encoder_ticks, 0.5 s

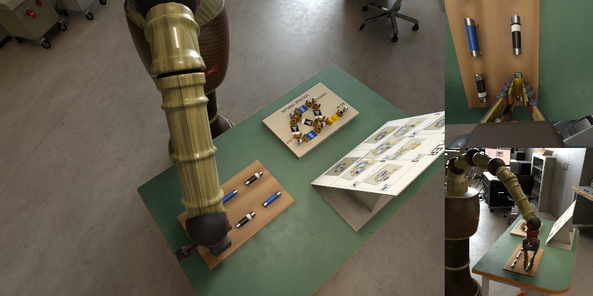R joints 28 65 19 48 0 47 -117, 711 -355 882, 0 0 -100, 100 -2 0, 16. Torso joints 409. Base. Camera 811 -371 1629, -40 26 -88, 60 80 -4
2362,2792,2263,2598,2050,2584,719,16,409,0,0,2048

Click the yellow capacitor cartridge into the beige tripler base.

2337,2672,2292,2691,2049,2581,745,0,409,0,0,2048
